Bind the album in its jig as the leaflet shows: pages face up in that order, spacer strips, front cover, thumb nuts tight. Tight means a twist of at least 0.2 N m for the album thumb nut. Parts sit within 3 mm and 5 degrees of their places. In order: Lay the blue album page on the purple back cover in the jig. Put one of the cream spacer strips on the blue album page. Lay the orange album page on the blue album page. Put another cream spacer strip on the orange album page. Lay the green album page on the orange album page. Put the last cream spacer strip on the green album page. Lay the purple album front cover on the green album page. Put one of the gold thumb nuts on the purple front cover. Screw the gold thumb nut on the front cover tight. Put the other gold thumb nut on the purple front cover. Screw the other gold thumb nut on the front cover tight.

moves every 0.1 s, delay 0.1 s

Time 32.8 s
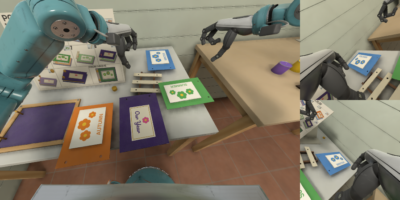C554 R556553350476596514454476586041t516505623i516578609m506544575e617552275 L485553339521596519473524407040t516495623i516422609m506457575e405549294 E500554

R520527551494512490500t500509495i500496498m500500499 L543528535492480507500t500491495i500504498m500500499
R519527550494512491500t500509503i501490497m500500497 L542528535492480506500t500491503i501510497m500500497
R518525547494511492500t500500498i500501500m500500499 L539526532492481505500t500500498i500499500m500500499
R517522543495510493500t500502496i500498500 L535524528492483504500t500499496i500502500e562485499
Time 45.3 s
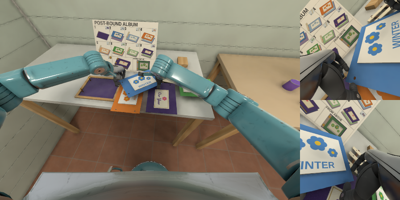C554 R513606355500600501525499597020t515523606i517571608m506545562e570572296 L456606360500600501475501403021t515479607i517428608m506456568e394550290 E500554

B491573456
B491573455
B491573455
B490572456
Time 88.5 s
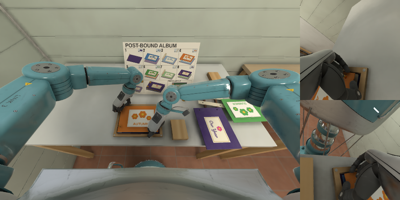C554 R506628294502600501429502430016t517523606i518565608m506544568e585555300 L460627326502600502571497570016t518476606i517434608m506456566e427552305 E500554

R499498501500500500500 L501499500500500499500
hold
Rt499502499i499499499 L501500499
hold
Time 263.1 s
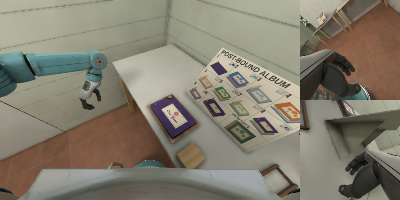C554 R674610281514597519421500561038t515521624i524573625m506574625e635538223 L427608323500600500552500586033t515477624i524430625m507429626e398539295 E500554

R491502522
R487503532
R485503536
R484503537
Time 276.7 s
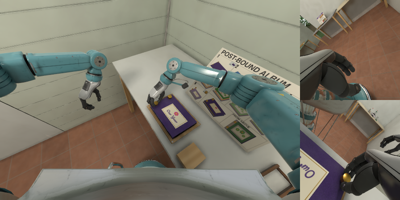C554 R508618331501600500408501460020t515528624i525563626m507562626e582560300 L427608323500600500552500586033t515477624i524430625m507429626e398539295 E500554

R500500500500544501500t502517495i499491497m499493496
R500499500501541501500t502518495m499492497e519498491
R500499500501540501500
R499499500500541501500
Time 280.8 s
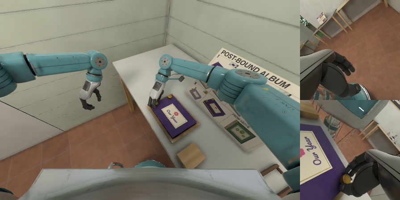C554 R507618330500600500438500421028t515525624i523568625m506568626e568557304 L427608324500600500552500586033t515477624i524430625m507429626e398539295 E500554

R501501501500518500500t500505500i500495500m500494500
R501501500500532500500t501500500i500499500m500499500
R501500500500544500500t501506498i500497499m500496498
R501500501500549500500t502513496i499494498m499494497e544496487
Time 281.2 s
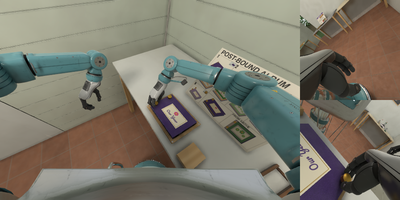C554 R508619331500600500419501441020t514529625i524564626m507564626e577558302 L427608324500600500552500586033t515477624i524430625m507429626e398539295 E500554

R500500501500549501500t502518494i499491497m499490495
R500499501500545501500t502516495
R500499500500541501500t502516495i498491497
R500499500500539501500t501516495m500491497e513498493
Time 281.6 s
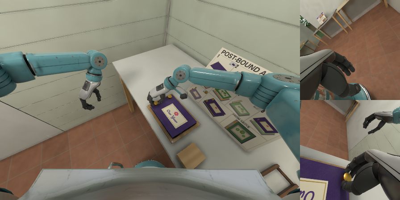C554 R508619331501600500400501506016t515531624i524563625m506563625e592555297 L427608323500600500552500586033t515477624i524430625m507429626e398539295 E500554

R500499500500538501500
R500499500500540500500
R499499501501546500500
R499499501501550500500
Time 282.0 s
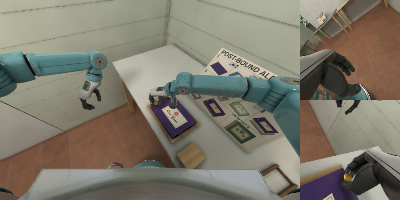C554 R508619331501600499424501565017t515531624i523563625m506563625e595560294 L427608324500600500552500586033t515477624i524430625m507429626e398539295 E500554

R499499501501552501500
R499499501501552500500e465522506
R500499501500552500500
R500498501500544500500
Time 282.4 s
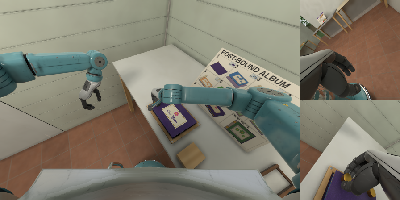C554 R508619331500600500489500599017t515531624i523562625m506562625e582570295 L427608324500600500552500586033t515477624i524430625m507429626e398539295 E500554

R500498501500525499500
hold
hold
R500499500500497499500t502515495i499493498m500493497
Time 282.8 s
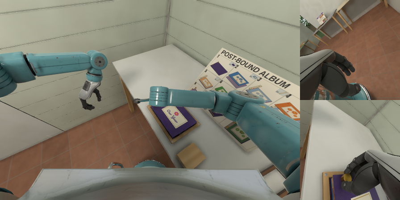C554 R508619331499600500520500598017t514531624i523562625m506562625e576573296 L427608324500600500552500586033t515477624i524430625m507429626e398539295 E500554

R499499499500492499500t501506499i500497500m500497499e507494502
R499500499500475500500t500499500i500501500m500501500
R500500500500458500500m500501500
R500500499500450500500t499499500i500502500m500502500e540478494
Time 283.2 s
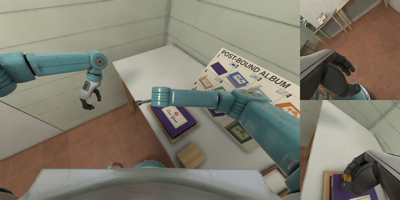C554 R508619331500600500504500600018t515529624i524563625m506563625e580570296 L427608323500600500552500586033t515477624i524430625m507429626e398539295 E500554

R500500499499448500500t499499500i500502500m500502500
R500500499499448500500t499497500i500504500m500504500
R501500499499450500500i500503500
R501500500499455501500i500501500e507471506
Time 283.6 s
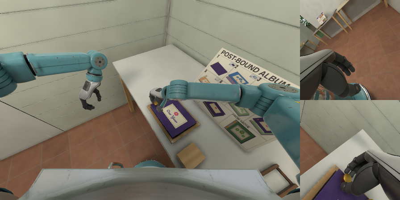C554 R508619330501600500429501570025t514527624i524567625m506567626e595559294 L427608324500600500552500586033t515477624i524430625m507429626e398539295 E500554

R501500501500460501500t501499500i500501500m500502500
R500500502500463500500m500501500
R500500501499463500500
R500500500499463500500i500501500
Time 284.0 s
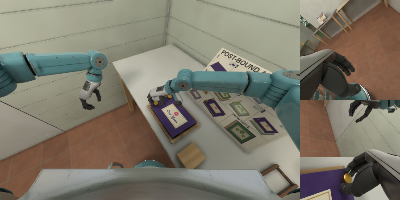C554 R508619331501600501402501519028t515525624i524568625m506569626e593552297 L427608323500600500552500586033t515477624i524430625m507429626e398539295 E500554

R500500499500459501500
R499500500500453500500
R499500500500450500500
R499500500500448500500
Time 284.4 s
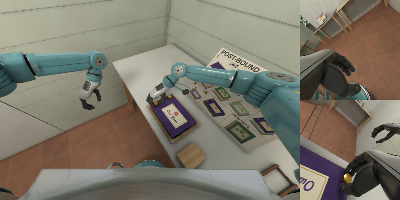C554 R508619331500600500406500466028t515525624i524569625m506569626e585556300 L427608324500600500552500586033t515477624i524430625m507429626e398539295 E500554

R500500499500457500500
R500499499500477499500
hold
hold
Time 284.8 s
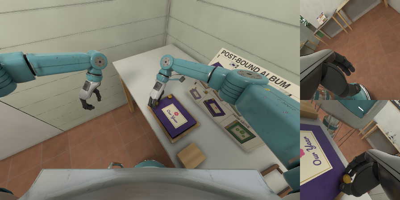C554 R508618330499600500439499421029t515525624i524569625m506569626e569557304 L427608323500600500552500586033t515477624i524430625m507429626e398539295 E500554

hold
R501501502500502500500t500505500i500495500m500494500
R502501503500505500500
R502500502500511500500t500505500i500495500m500494500
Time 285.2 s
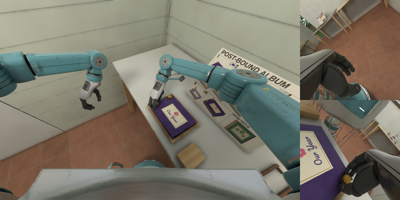C554 R508619331500600500438500422024t515527624i524566625m506566626e569557304 L427608324500600500552500586033t515477624i524430625m507429626e398539295 E500554

R500500500500518500500t500505500i500495500m500499499e520498497
R501500501501532500500t500503499i500499499m500497498
R501500501501544500500t501509497i499496498m500494497
R501500501500549500500t502515495i499493498m500490497
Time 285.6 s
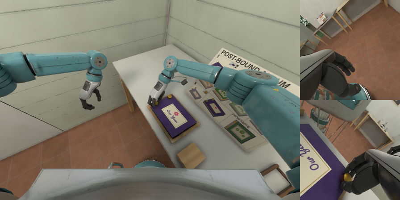C554 R508619331501600500419501441019t514530625i524564626m506565626e577557302 L427608324500600500552500586033t515477624i524430625m507429626e398539295 E500554

R500500501500549501500t502516495i498491498m500489497e537489488
R500499501500546501500
R501499500500541501500i498491497
R500500500500538501500t502516495m499491496e513498494
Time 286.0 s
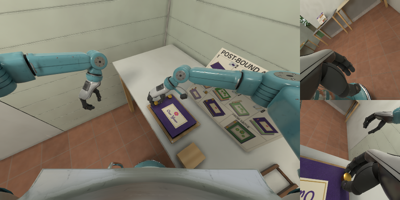C554 R508619331501600500400501506017t515531624i524563625m507563626e592553298 L427608324500600500552500586033t515477624i524430625m507429626e398539295 E500554

R500500500500537501500
R500500500500539500500
R500499501500544500500
R500499501501550500500
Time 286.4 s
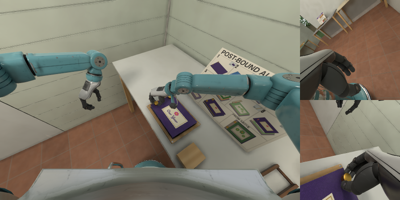C554 R508619331501600500423501564017t515531624i524563625m506563625e595557295 L427608323500600500552500586033t515477624i524430625m507429626e398539295 E500554

R500499501501552500500
R500499501501552500500
R500499502501552500500e460519507
R500499501501546500500
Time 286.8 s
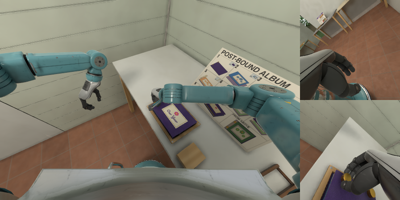C554 R508619331500600500488500599017t515531624i524563625m506562625e582568296 L427608323500600500552500586033t515477624i524430625m507429626e398539295 E500554

R501499501501527500500
R501499501
hold
hold
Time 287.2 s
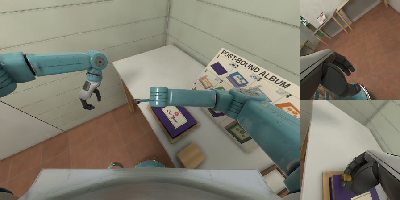C554 R508619331499600501521500598017t515531624i524562625m506562625e576571297 L427608324500600500552500586033t515477624i524430625m507429626e398539295 E500554

R500500500500497499500t501511497i499495499m500495499
R499500500500491499500t500503500i500499500m500499500
R499499500499474500500t500499500i500501500m500501500
R499500500499457500500t500499500i500501500e536481497
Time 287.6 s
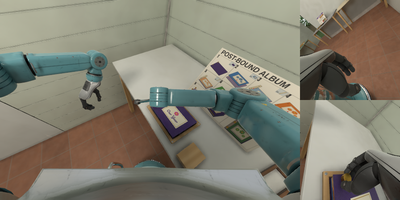C554 R508619331500600501516499599018t515530624i524563625m506563626e577570297 L427608324500600500552500586033t515477624i524430625m507429626e398539295 E500554

R500500499500449500500t500499499i500502499m500502499
R500500499500448500500t500498500i500503500m500502500
R500501499499448500500t500497500i500503500m500504500e526474497
R500501499499449500500e515466503
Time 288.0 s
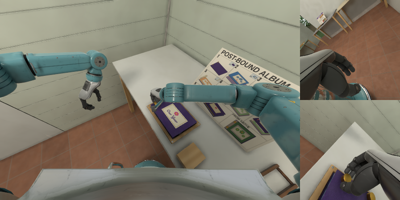C554 R508619331501600501450500587022t516528624i524565625m506565625e591562295 L427608323500600500552500586033t515477624i524430625m507429626e398539295 E500554

R501499500499454501500i500501500m500503500
R501499501499461501500i500501500
R500500501499464501500i500502500
R500500501499464500500t499499500
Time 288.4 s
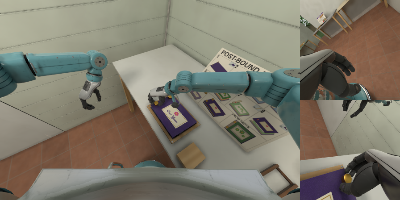C554 R508619330501600500407501537028t516525624i524567625m506569625e595550297 L427608324500600500552500586033t515477624i524430625m507429626e398539295 E500554

R499499500500463500500
R499500499500460501500
R500500500499454501500
R500500500500450500500
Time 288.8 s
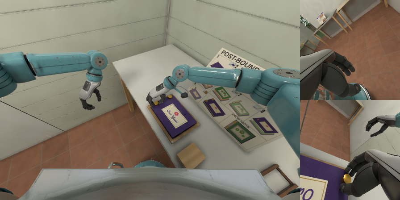C554 R508619331500600500403500476029t515525624i524569625m506569625e585555300 L427608324500600500552500586033t515477624i524430625m507429626e398539295 E500554

R499500500500448500500
R499500499500457499500
R500500499500477499500
hold
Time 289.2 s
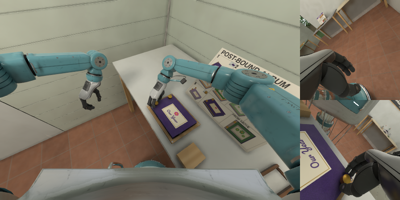C554 R508619330499600500438499422030t515524625i524569625m506569625e569557304 L427608324500600500552500586033t515477624i524430625m507429626e398539295 E500554

hold
hold
R500500502500502500500t500506500i500496500m500495500
R501500502500505500500
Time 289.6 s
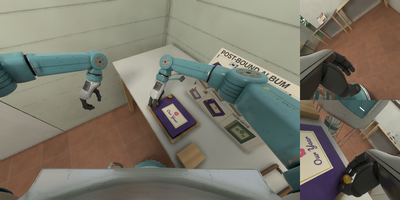C554 R508619330500600500439500421030t515524625i524569625m506569625e568556304 L427608324500600500552500586033t515477624i524430625m507429626e398539295 E500554

R502500502500511500500t500506500i500496500m500495500
R501500500500518500500t501500500i500496500m500495500e521498497
R500501500501532500500m500499500
R501501500501544500500t501505499i500499500m500498499
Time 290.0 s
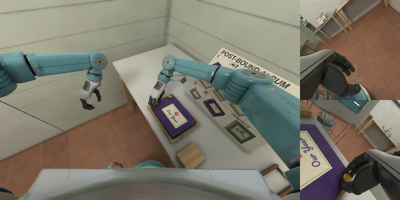C554 R508619331500600500427500431020t515529625i524564625m506564626e573556303 L427608324500600500552500586033t515477624i524430625m507429626e398539295 E500554

R501500501500548500500t501514497i499498499m500496498e543494487
R501500501500548501500t501519494i499494497m500492496
R500499501500544501500i499492497m500490495
R500499500500539501500t501517495i499491498m500490496
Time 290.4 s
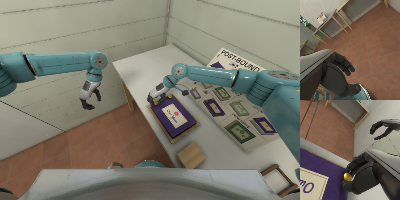C554 R508619331501600500400502490017t515532624i524564625m506564625e589554299 L427608323500600500552500586033t515477624i524430625m507429626e398539295 E500554

R499499500500536501500t501516495
R499499500500536501500
R499499500500537500500
R500499501500542500500
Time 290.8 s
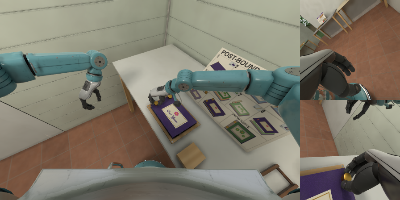C554 R508619331501600500410501543016t515532624i524563625m507563625e595550297 L427608323500600500552500586033t515477624i524430625m507429626e398539295 E500554

R500499501501547500500
R500499502501550501500
R500499502501552501500
R500499502501552500500t503517494
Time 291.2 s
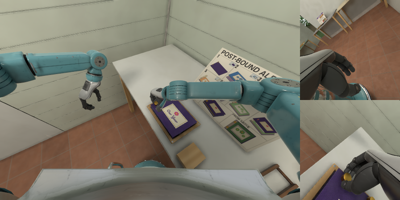C554 R508619331500600500463500593016t515531624i524563625m507563625e588563296 L427608323500600500552500586033t515477624i524430625m507429626e398539295 E500554

R500499502501550499500e458518507
R500498502501533499500
R501498501500514499500
R501499501500503500500
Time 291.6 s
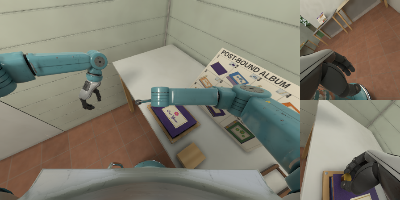C554 R508619331500600501518500598017t515531624i524562625m507562625e577568298 L427608324500600500552500586033t515477624i524430625m507429626e398539295 E500554

hold
Rt501515495i499495498m499493497
R500499501500497499500t500506498i499498499m500497499
R499499500500492499500t500499500i500501500m500501500
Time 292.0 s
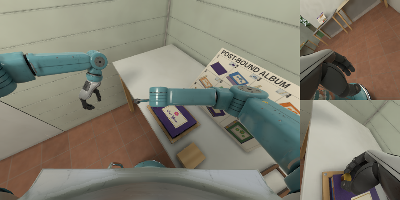C554 R508619331500600501520499598017t516531624i524562625m506562625e576568298 L427608324500600500552500586033t515477624i524430625m507429626e398539295 E500554

R499500500500476500500t500499500i500501500
R500500500499459500500t500499500i500502500m500502500e535483496
R501500499499450500500t500499500i500503500m500502500
R500500499499448500500t500497500i500504500m500504500e535476494
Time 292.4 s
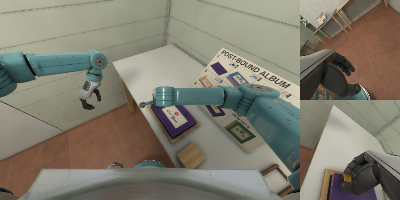C554 R508619331501600500479500598022t516528624i524564625m507565625e588562297 L427608324500600500552500586033t515477624i524430625m507429626e398539295 E500554

R500501499499447500500t499496500m500504500
R500501499499448500500t499497500i500502500e515467502
R500500500499454501500
R501498501500462501500i500501500
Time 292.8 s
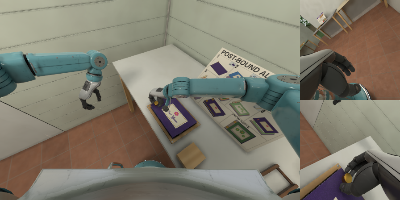C554 R508619330502600500423501564028t515525624i524568625m507568625e594553296 L427608323500600500552500586033t515477624i524430625m507429626e398539295 E500554

R501499501500466501500
R500500501499466501500
R499500501499465500500e488520502
R499500500500462500500
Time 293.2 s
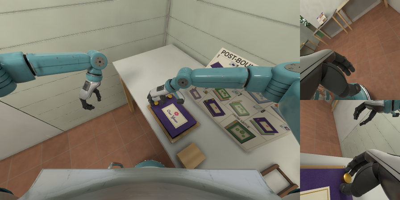C554 R508619331501600500400501510029t515524624i524569625m507569625e591551298 L427608323500600500552500586033t515477624i524430625m507429626e398539295 E500554

R500500499500456500500
R500500500500451500500
R499500500500448500500
R499500500500452500500
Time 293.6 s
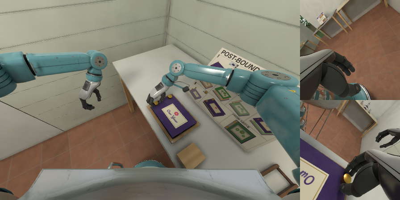C554 R508619331500600500411500455029t515524624i524569625m507569625e582556301 L427608323500600500552500586033t515477624i524430625m507429626e398539295 E500554

R500500499500471499500
R501500500500490499500
hold
hold
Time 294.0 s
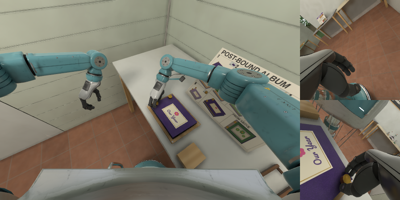C554 R508619331500600500439500421029t515524624i524569625m507569625e569557304 L427608323500600500552500586033t515477624i524430625m507429626e398539295 E500554

R500501501501502499500t500504500i500498500m500496500
R501500502501504499500t500506500i500496500m500495500
R502500501500510500500m500495500
R501500501500518500500t500505500i500496500m500495500e520499496
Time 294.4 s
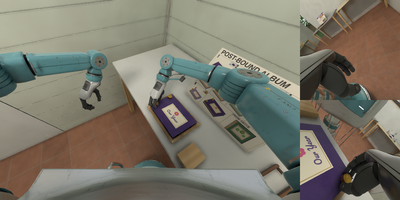C554 R508619331501600500437501423024t515527624i524567625m507566625e569557304 L427608323500600500552500586033t515477624i524430625m507429626e398539295 E500554

R500501500500532500500t500499500i500496501m500500499
R500500500500544500500i500498500m500500499e543497489
R501500500500550501500t501507498i499498499m500496498
R501500501501550501500t501515496i498495498m499492498
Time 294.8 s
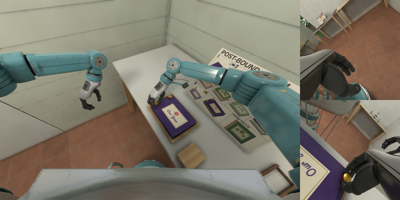C554 R508619331501600500410501456021t515528625i524564626m507565625e582556301 L427608324500600500552500586033t515477624i524430625m507429626e398539295 E500554

R501500501501545501500t502519494i498492497m499489496
R500499501500540501500
R500499501500537501500
R500499500500537501500m500491497
